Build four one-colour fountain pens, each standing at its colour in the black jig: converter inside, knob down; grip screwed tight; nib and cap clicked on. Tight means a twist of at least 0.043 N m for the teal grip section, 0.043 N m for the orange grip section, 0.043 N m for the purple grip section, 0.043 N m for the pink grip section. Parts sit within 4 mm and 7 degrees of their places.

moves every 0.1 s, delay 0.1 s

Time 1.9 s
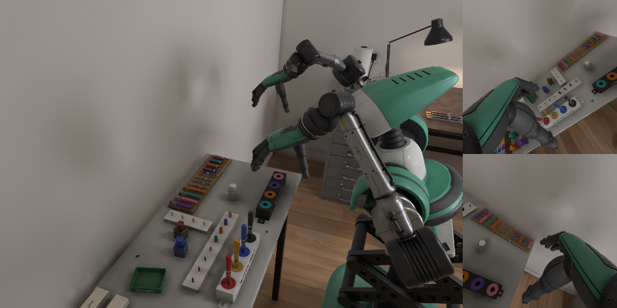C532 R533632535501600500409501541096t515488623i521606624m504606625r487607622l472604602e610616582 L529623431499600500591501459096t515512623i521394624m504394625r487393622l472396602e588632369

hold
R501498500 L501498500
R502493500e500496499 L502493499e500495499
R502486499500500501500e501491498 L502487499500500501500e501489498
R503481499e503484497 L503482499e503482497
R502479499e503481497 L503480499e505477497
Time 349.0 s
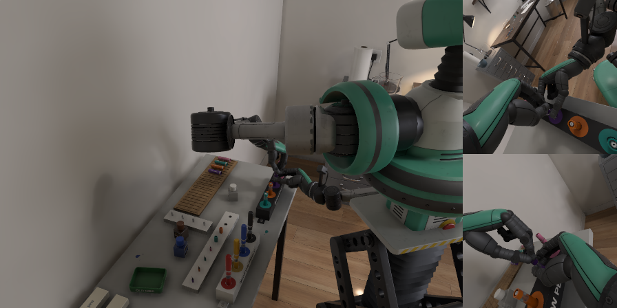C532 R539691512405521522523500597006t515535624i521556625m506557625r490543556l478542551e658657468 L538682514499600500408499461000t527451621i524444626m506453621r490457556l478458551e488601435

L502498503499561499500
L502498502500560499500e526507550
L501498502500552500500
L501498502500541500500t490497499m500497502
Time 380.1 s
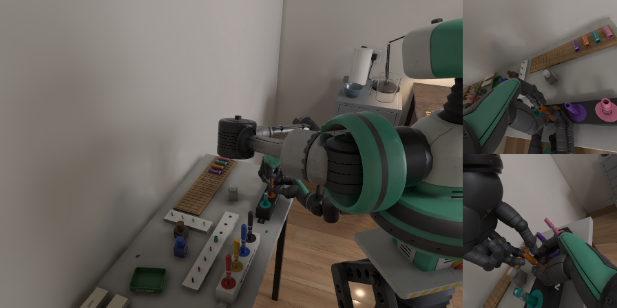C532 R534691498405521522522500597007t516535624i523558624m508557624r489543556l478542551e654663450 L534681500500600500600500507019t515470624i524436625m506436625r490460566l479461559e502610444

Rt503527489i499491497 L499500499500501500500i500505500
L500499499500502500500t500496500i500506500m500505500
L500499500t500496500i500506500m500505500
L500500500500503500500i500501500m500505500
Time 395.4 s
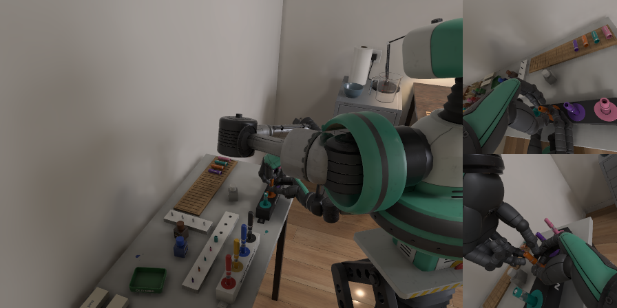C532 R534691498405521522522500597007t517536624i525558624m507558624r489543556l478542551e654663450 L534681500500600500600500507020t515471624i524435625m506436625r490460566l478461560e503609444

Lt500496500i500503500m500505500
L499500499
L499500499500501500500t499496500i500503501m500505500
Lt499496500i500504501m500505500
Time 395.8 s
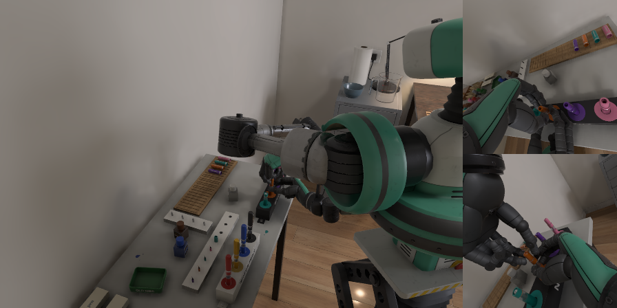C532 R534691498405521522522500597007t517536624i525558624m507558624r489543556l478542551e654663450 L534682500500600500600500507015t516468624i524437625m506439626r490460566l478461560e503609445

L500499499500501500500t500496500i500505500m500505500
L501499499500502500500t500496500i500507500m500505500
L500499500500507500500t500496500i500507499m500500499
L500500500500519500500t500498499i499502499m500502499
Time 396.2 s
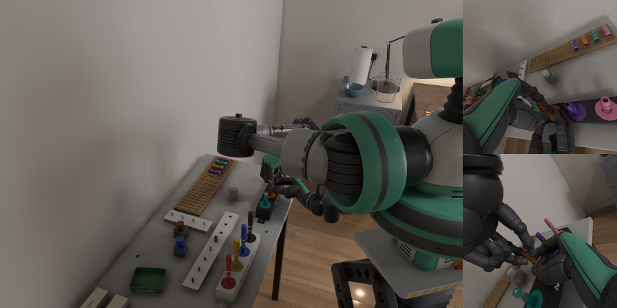C532 R534691498405521522522500597007t517536624i525558624m507558624r489543556l478542551e654663450 L534681500500600499600500505006t515464624i524442626m506444626r490460566l478461560e502609444

L499500499501534499500t501492497i499504498m500505498r500500498l501500499
L499500499501547499500t502486494i498506497m500508496r500500497l501500497e477485472
L499499499501556499500t502484494i498509497m500508496
L499499499501559499500t501484494r500500497l501500497e474483457
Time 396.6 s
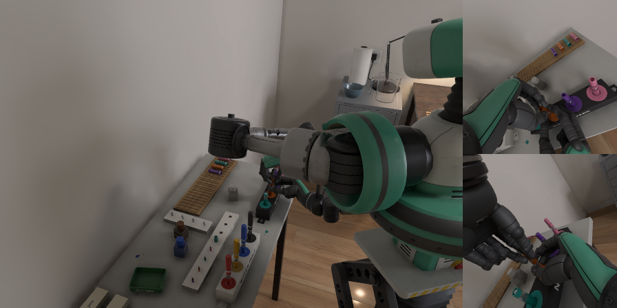C532 R534691499405521522522500597007t517536624i525558624m507558624r489543556l478542551e654663450 L534682500500600500593500462003t516462624i524443626m506446625r490460564l479461558e496606438

L499499499501560499500r500500497l501500497
L499499500500560499500t499485495i498510496m499505498
L499499500501557499500r500500497l500500498e487490461
L499499500501549499500
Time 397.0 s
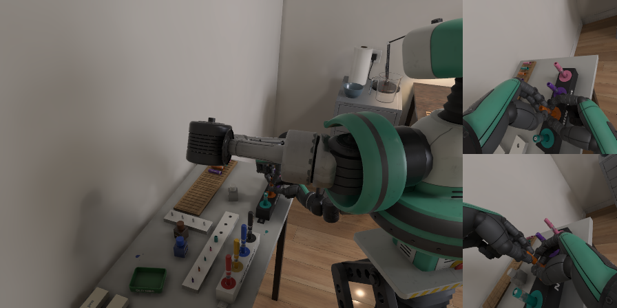C532 R534691498405521522522500597007t517536624i525558624m507558624r489543556l478542551e654663450 L533682500500600499533499406001t517461624i524443626m506447624r490460561l479461555e486600420

L499499501501541499500r500499497l500499498e497485489
L500499501500537499500
L499499502500533499500
L499499502501529499500r499499498l500499499e501495504
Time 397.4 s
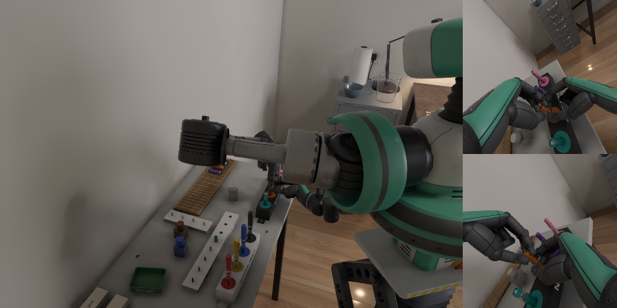C532 R534691498405521522522500597007t517536624i525558624m507558624r489543556l478542551e654662450 L533682499499600499471499404000t515461624i524443625m505448624r490459558l479460553e484594414

L499499502501527499500e500507501
L500499501501527500500e500516501
L500499501500531500500t498485494m501503499r500498499l500499499e501522503
L500499501500537500500e504527510
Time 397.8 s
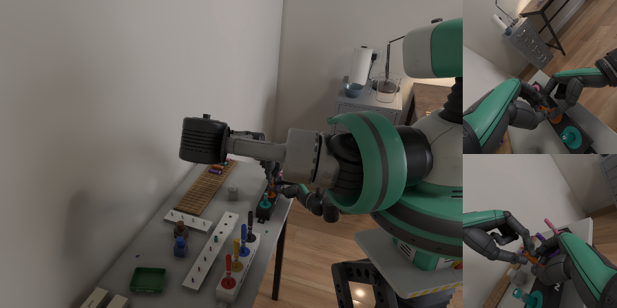C532 R534691499405521522522500597007t517536624i525559625m507558624r489543556l478542551e654663450 L532682500500600500436499423000t517461624i524443625m505449624r490458556l478459552e484596415

L501499501500543499500
L501499501500550499500
L502499501500556499500i497512496m500498501
L502500502500560499500e524510548
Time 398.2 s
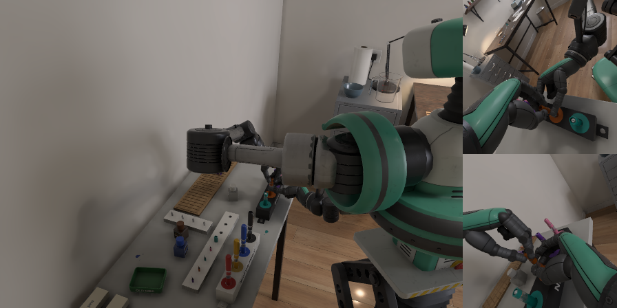C532 R534691499405521522523500597007t517536624i525559625m507558624r489543556l478542551e654663450 L532682500499600500404499471000t516460624i524442626m506452623r490457556l478458551e487604422

L503500501500561499500
L503500500499561500500e534503549
L503499500499561500500t499487495i497514494m500497501
L502499500499554501500e532495536
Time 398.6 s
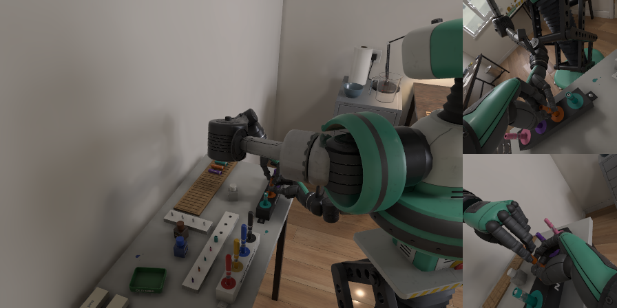C532 R534691498405521522522500597007t517536624i525558624m507558624r489543556l478542551e654663450 L533682501501600501415500552000t515460623i524441626m506451623r490457556l478458551e498608440

Rt501526488m498487494 L502500499499544501500
L501499499499527501500
L500499499499512501500t503489495i498515494m500501500
hold
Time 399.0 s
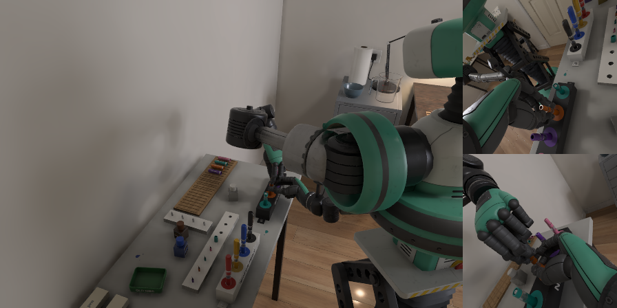C532 R534691498405521522522500597007t517536624i525558624m506558624r489543556l478542551e654663450 L534682501501600500460500592000t512459623i524440626m506449624r490457556l478458551e509606451

hold
Rt501522491i498490497m500489496 Lt502489497i497512496
Rt500509497i499496499m500495499 L500499499500500500500t501496499i498504499
Rt500499500i500501500m500501500 Lt499500500i500499500m500499500
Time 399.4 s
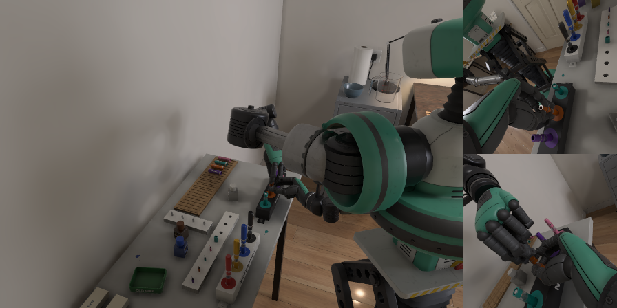C532 R534691498405521522522500597007t516536624i525558625m505558624r489543556l478542551e654663450 L533682501500600499463500593000t513459623i525442625m506449624r490457556l478458551e509606451

Rt500499500 Lt500501500i500498500m500498500
Rt500499500i500502500m500502500 Lt500502500i500498500m500497500
Rt500499500i500502500m500502500 Lt500502500i499498500m500497500
Rt500496500i500504500m500504500 Lt500505499i499496499m500494500
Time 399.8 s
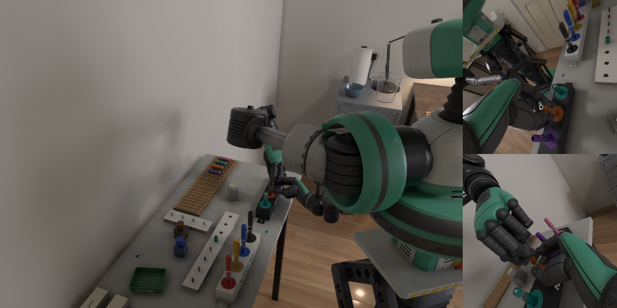C532 R534691498405521522522500598011t516534624i525560625m505560625r489543556l478542551e654663450 L533681501500600500463500593003t513461623i525439626m506448624r490457556l478458551e509606451

Rt499492500i500507500m500507500r500499502l500499501 L500500500t501507501i499495500m500490501r500501502l500501501
Rt499494500i499505500m501505500r500498506l501498505 Lt501507501i499498500r500502506l501502505
Rt499496500r500498504l501499504 Lt501505501r500502504l500502504
Rr500499507l501499503 Lr500502506l501501506
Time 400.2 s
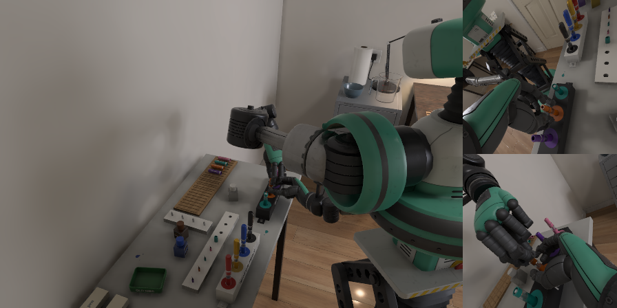C532 R534691498405521522522500598024t516527624i525566625m506566625r490542558l478540552e654663450 L533681501500600500463500593017t514468624i524434626m506438625r490458558l478459552e509606451

Rl501498503 Lt501501500m501499500r500501505l500501504
Rr500499505 Ll501501504
Rr500500502l501499502 L500497500l500500502
Rr500500501l500500501 L500495500500499500500r500500501
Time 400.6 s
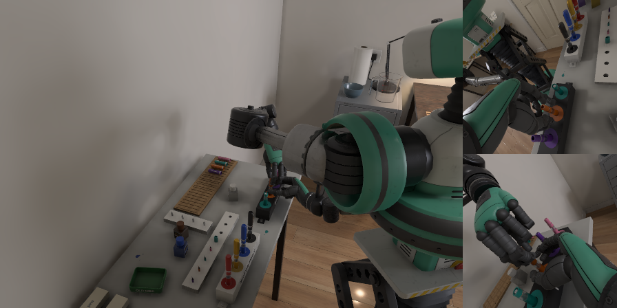C532 R534691498405521522522500597025t515526624i524567625m506567625r490540565l479538557e654663450 L533681501500600500463500593019t515470624i524435626m506436625r490460565l479461559e509606451

R502500499l500501501 L500491500500490500500r500500501
R505500498 L499488500500479500500
R510500496l500501501 L497489501500464500500e480494481
R515499494 L495492501500452501500e474494473
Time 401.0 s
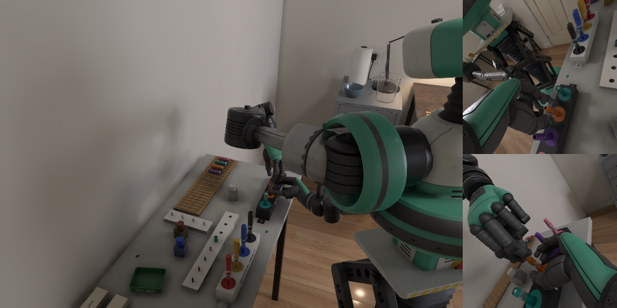C532 R535692498405521522522500597025t515526624i524567625m506567625r490540566l479539559e655663450 L533678501500600500450500587019t515470624i524435626m507436625r490460566l478461560e506606449

R520499493 L494494501500444501500e469496463
R522499492 L495495502500441500500e468496455
R522500491 L495496502500440499500e471494453
R520500489 L495495502500440500500e474492449
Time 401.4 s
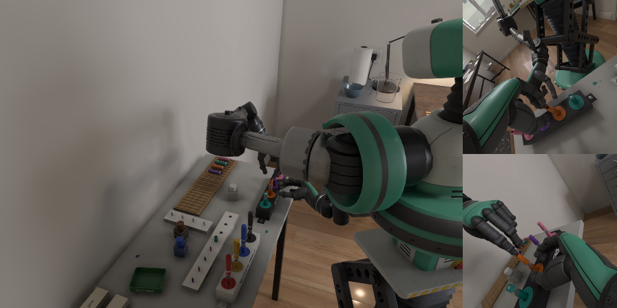C532 R542691495405521522522500597025t515526624i524567625m506567625r490540566l478539559e663664448 L531676502499600499405499530019t515470624i524435626m507436625r490460566l478461560e494604436

R513499485 L493494499500442500500e478489449
R505500481 L491496494501445500500e483490452
R497499477 L487497485501453500500e487490451
R493499476 L483499475501461500500
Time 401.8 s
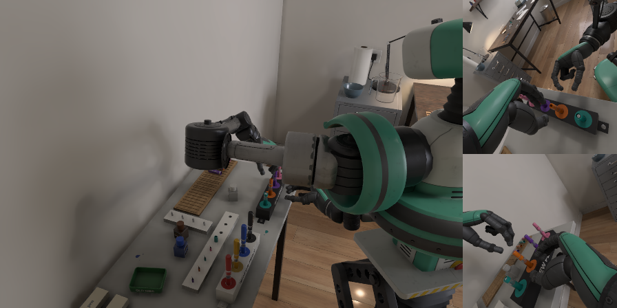C532 R548691489405521522522500597025t515526624i524567625m506567625r490540566l478539559e669665446 L528674502499600499413499450019t515470624i524435626m507436625r490460566l478461560e485600416

R493500480 L479504468500468500500
R495499487 L477507465500471500500
R498499494 L476510463500472500500
L476511463500472500500
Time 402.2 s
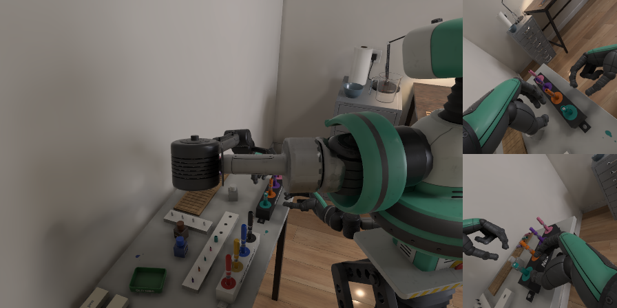C532 R545691481405521522522500597025t515526624i524567625m506567625r490540566l478539559e667666442 L519675490500600500447500415019t515470624i524435626m507436625r490460566l478461560e481598396

L476513463499472500500
R500500500 L476513464499472500500
L477513466499473500500
Re500500501 L478513468500473501500e512503467
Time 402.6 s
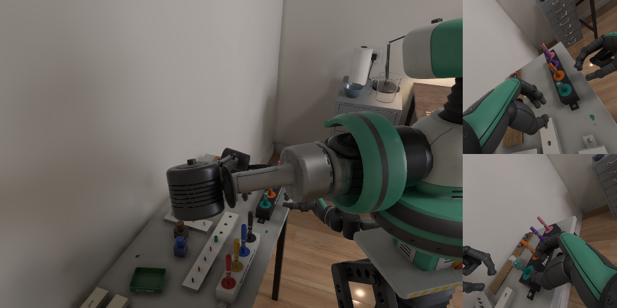C532 R545691481405521522522500597025t515526624i524567625m506567625r490540566l478539559e667666442 L509680475500600500485500401019t515470624i524435626m507436625r490460566l478461560e484599376

L479513470500472501500e513505471
L480512471500472500500e511503477
L482512473499472500500e507498484
L483511475499472500500e505496490
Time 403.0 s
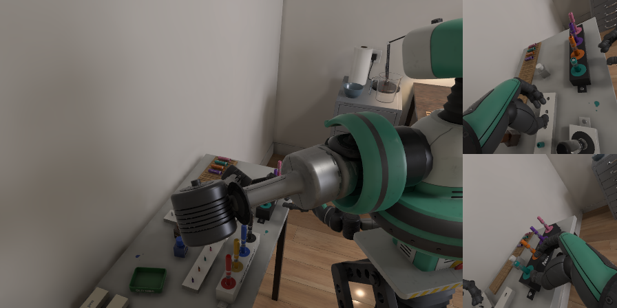C532 R545691481405521522522500598025t515526624i524567625m506567625r490540566l478539559e667666442 L500686462500600500524500403019t515470624i524435626m507436625r490460566l478461560e488600364

L485510478500472501500e502497495
L486509479500472501500e500496500
L488507483499473500500e497497505
L490506486499475500500e495496509
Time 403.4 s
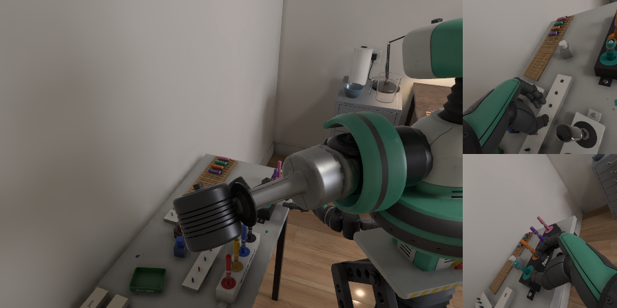C532 R545691481405521522522500597025t515526624i524567625m506567625r490540566l478539559e667666442 L493690453500600500560500420019t515470624i524435626m507436625r490460566l478461560e490598361

L493505490499481500500
L497503494500487501500
L499501497500493501500
hold
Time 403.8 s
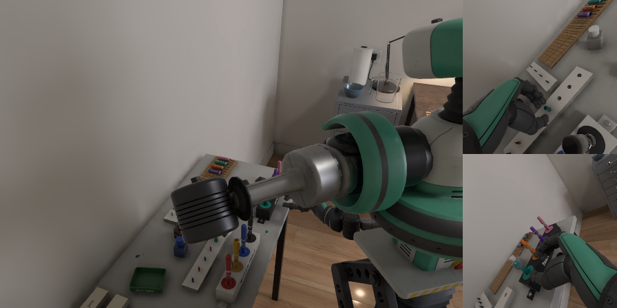C532 R545691481405521522522500597025t515526624i524567625m506567625r490540566l478539559e667666442 L490692448500600500580500440019t515470624i524435626m507436625r490460566l478461560e488598364

hold
R496500501 L498502501
R491500502 L496505502
R484500504 L495510503
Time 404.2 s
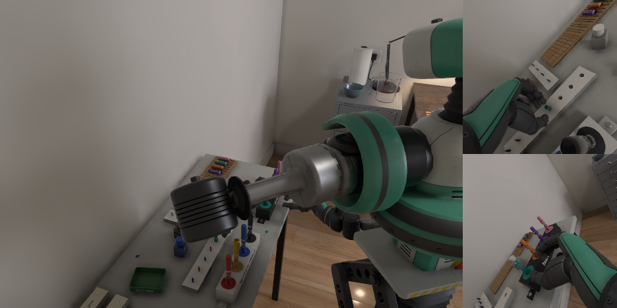C532 R545691481405521522522500597025t515526624i524567625m506567625r490540566l478539559e666666442 L489693448499600500581500441019t515470624i524435626m507436625r490460566l478461560e488598365

R478500505 L494513504500500499500e493500514
R475500506 L496513503
R477500505e476498504 L498511501
R481500504 L499508500
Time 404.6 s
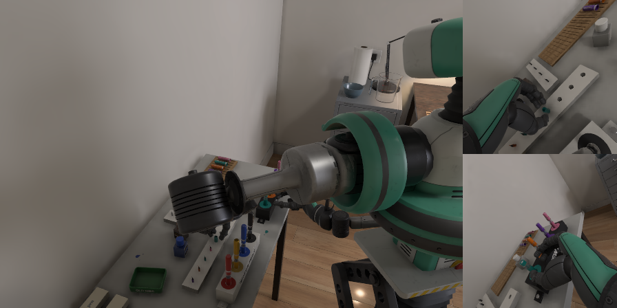C532 R536691483405521522522500598025t515526624i524567625m506567625r490540566l478539559e658665443 L487697450500600500581500441019t515470624i524435626m507436625r490460566l478461560e486598369

R485499503 L500505500
R489499502
R494500501
R497500500
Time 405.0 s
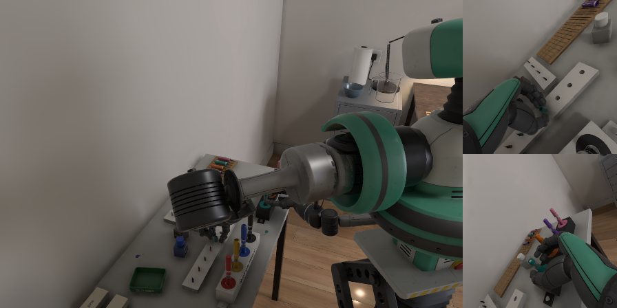C532 R530691485405521522522500597025t515526624i524567625m506567625r490540566l478539559e651665444 L487700450500600500581500441019t515470624i524435626m507436625r490460566l478461560e485599371

hold
hold
hold
Rt500505500i500497501m500496501 Lt500496500i500506499m500505500
hold
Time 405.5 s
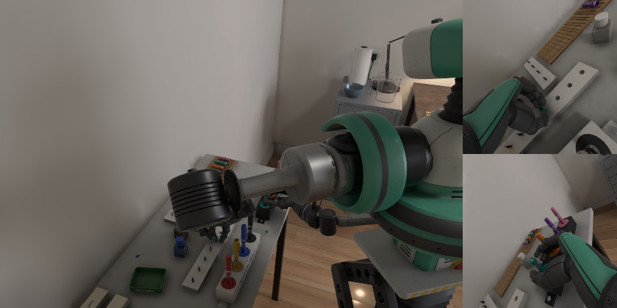C532 R529691485405521522522500597025t515526624i524567625m506567625r490540566l478539559e650665444 L487700450500600500581500441019t515470624i524436626m507436625r490460566l478461560e485599371

Rt500505500i500496500m500495500 Li500505500m500505500
Rt500505500i500494500m500494500 Lt500497500i500504500m500505500
Rt500504500i500494500m500494500 Lt500497500i500504500m500505500
Rt500505500i500494500m500494500 Li500505500m500505500
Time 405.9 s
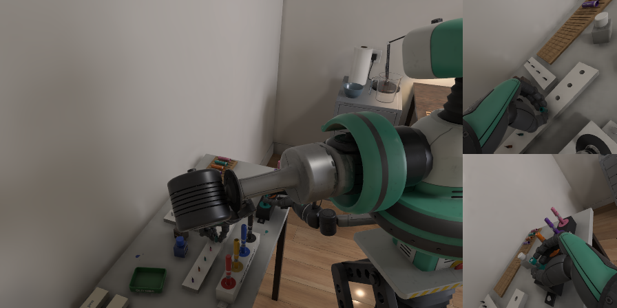C532 R529691485405521522522500597013t515533625i524561626m506560626r490540566l478539559e650665444 L487700450500600500581500441008t515466624i524442625m507443625r490460566l478461560e485599371

Rt499500500i500494500m500499500 Lt500502500i500503500m499500500
Rt500506498i499497499m500496498 Lt501495498i499502499m499503498r500500499
Rt501517494i498493497m499492496r500500498l501500498 Lt501487496i499504498m499505497r500500497l501500497
Rt503528489i497489495m499487494r500500497 Li499503498
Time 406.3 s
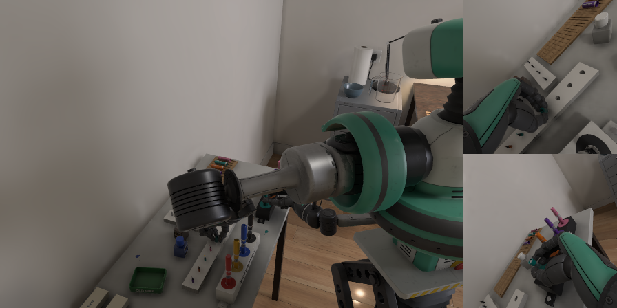C532 R529691485405521522522500597010t515533625i524557626m507558626r490540566l478539559e650665444 L487700450500600500581500441006t515465624i524445625m506445625r490460566l478461559e485599371

Rt503529487i498487494m499486492l501501497 Lt501490497i499504498m500505498r500500497
Rt503528488i498486494r500500497 Li498506498r500500497l501500498
Rm499485493r500500497l501501498 Ll501500498
Rm498486493l500500498 Lr500500497l500500498
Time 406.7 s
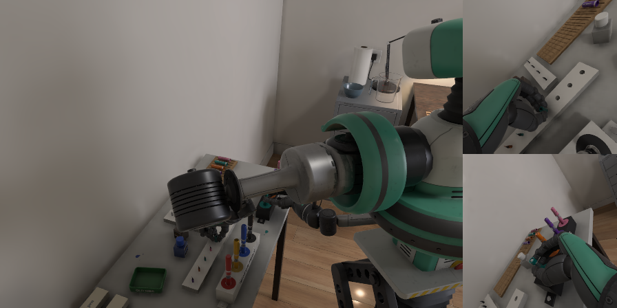C532 R529691485405521522522500597007t515535624i524557625m507558625r490540562l479540556e650665444 L487700450500600500581500441003t515462623i524444625m506445625r490460562l479461556e485599371

Rr500500497l500500498 Lr500500497l500500498
L500499500
Rt504528488r500501497l500501498 L500497500r500499497l500499498
L500493500
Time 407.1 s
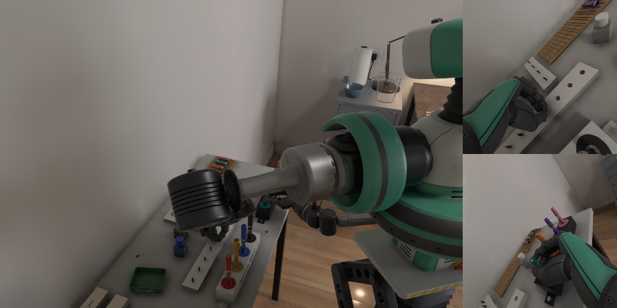C532 R529691485405521522522500597007t515535624i525557625m506558625r490540559l479540554e650665444 L487700450500600500581500441004t515463623i523444625m506445625r490460559l479461554e485599371

L503489504500499500500
Rr500501498l500501498 L506487511500497500500t500492498r500499499l500499499
L513487523500494500500
L520487537499490500500
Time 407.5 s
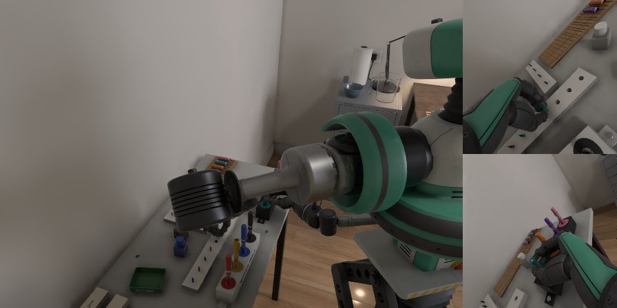C532 R529691485405521522522500597007t515535624i525557625m506558625r490542557l478541551e650665444 L489695453500600500583500444004t515463624i523444625m506445625r490459557l478459552e485599371

Rr500502499 L527486545499486500500t501490497r499499499l500499499
L532484547499484501500t501488496m500506497
L536481543500482501500t501487495i499507497m500507497r499498499
L539476539500480500500t501486495m499507496
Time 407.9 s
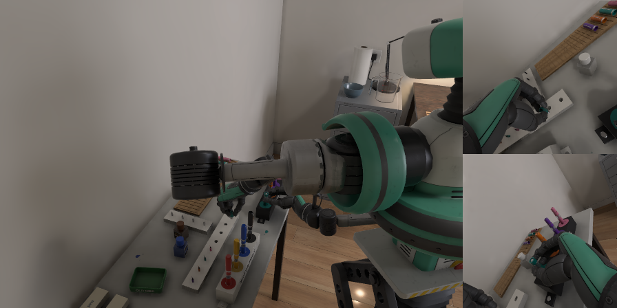C532 R529691485405521522522500597007t515535624i525557625m506557625r490543556l478542551e650665444 L501689470500600500592500461003t515463624i523444625m506445625r490458556l478458551e482602393

L541474533500479500500r500499500
L544474527499478500500m499508496
L542479521499479500500e519501555
L536486516499482500500
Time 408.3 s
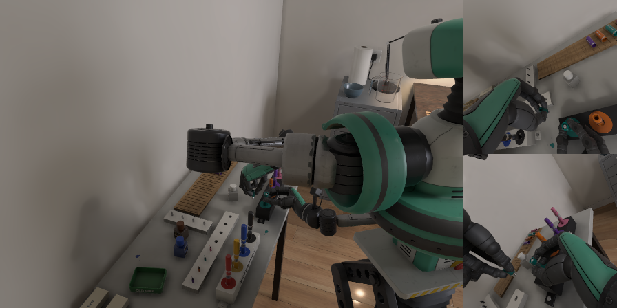C532 R529691485405521522522500597007t515535624i525557625m506557625r490543556l478542551e650665444 L519679482500600500600500491002t515462623i524445625m506445625r490457556l478458551e486604420

R500499500 L525494511500488501500
L513500506500493500500t502486495i498508497
L504502502
hold
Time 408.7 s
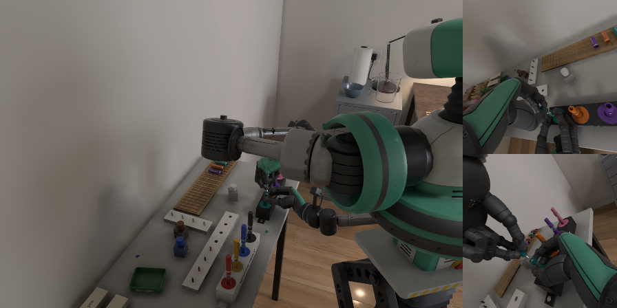C532 R529691485405521522522500597007t515535624i525557625m506557625r490543556l478542551e650664444 L528677486500600500600500507000t516461623i524444625m505448624r490457556l478458551e493605434

hold
hold
L500500500
L500502500
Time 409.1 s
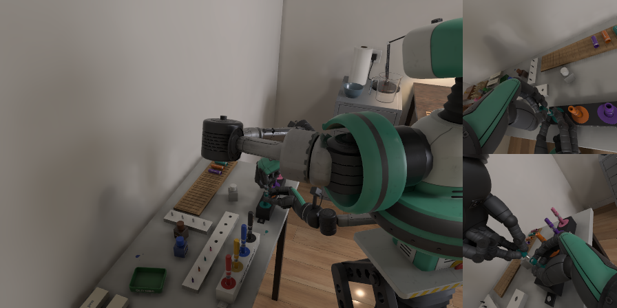C532 R529691485405521522522500597007t515535624i525557625m506557625r490543556l478542551e650664444 L528677486500600500600500507000t516461623i524443625m506448624r490457556l478458551e493605434

R500500500 L500504500
L500505500
L501505500
L501505500
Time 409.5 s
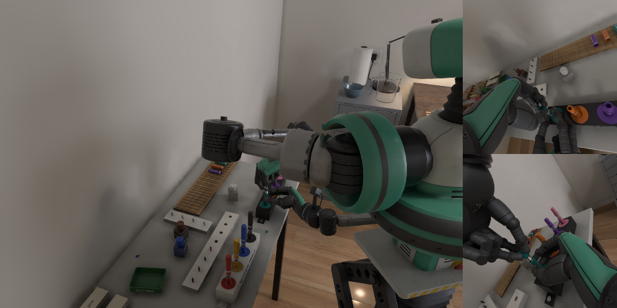C532 R529691485405521522522500597007t515535624i525557625m506557625r490543556l478542551e650664444 L528679486500600500600500507000t516461623i524443625m506448624r490457556l478458551e494606434

L500504500t500487495i498510496m500504498
hold
L500501500
hold
